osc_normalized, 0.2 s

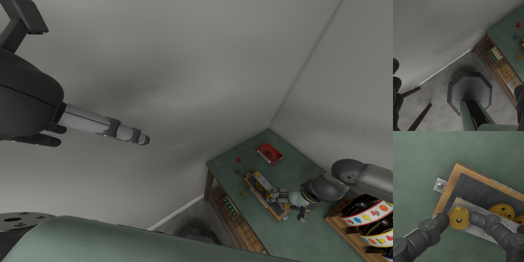R 340 -371 94, 0 0 -100, 36 93 0, 21, tips 0 -19 144, 23 82 144, 0 19 146, -23 78 145. L 244 194 593, 42 0 -91, 0 -100 0, 126, tips 0 76 145, 23 -74 147, 0 -74 147, -23 -74 147. Base. Camera 131 11 752, 66 10 -74, 15 -99 0

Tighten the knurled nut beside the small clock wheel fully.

[-0.001, -0.001, 0.002, 0.000, 0.000, 0.000, 0.67, 0.000, 0.000, 0.000, 0.000, 0.000, 0.000, 0.000, 0.000, 0.000, 0.000, 0.000, 0.000, 0.000, 0.000, 0.000, 0.000, 0.000, 0.000, -1.00, 0.000, 0.000, 0.000, 0.000, 0.000, 0.000, 0.000, 0.000, 0.000, 0.000, 0.000, 0.000, 0.000, 0.000, 0.000]
